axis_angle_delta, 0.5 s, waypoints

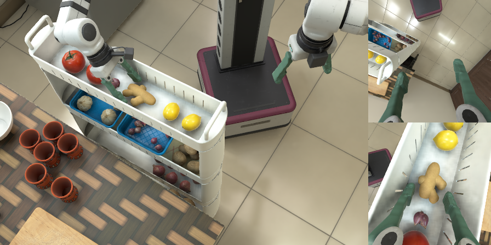R 363 -481 951, 35 36 -86, 79 -61 7, 65. L 523 -74 1142, 0 0 -100, 0 100 0, 100. Camera 986 -390 1985, -42 3 -90, 20 98 -5

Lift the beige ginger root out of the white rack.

right position: 0.0 0.0 -0.1; rotation: -0.93 -0.04 -0.37 0.3; gripper: 2.5
left position: 0.0 0.0 0.0
